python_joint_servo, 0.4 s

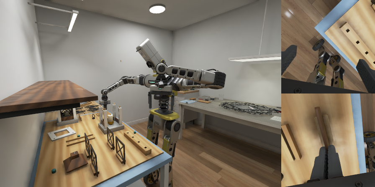R joints 92 83 -118 85 -87 64 -89, 367 -529 58, 0 0 -100, -100 -1 0, 3. L joints 139 81 -121 121 -75 102 -106, 328 351 291, 0 0 -100, 56 -83 0, 110. Torso joints 483. Base. Camera 790 860 486, -54 -83 -17, -84 55 -1
right.servo_j([1.609, 1.440, -2.058, 1.475, -1.518, 1.124, -1.556])
right.gripper.move(0.003)
left.servo_j([2.433, 1.418, -2.118, 2.114, -1.308, 1.775, -1.854])
left.gripper.move(0.110)
torso.move(0.483)
base.move(0.000, 0.000, 0.000)

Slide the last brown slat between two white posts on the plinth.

right.servo_j([1.699, 1.488, -1.949, 1.622, -1.500, 1.310, -1.621])
right.gripper.move(0.000)
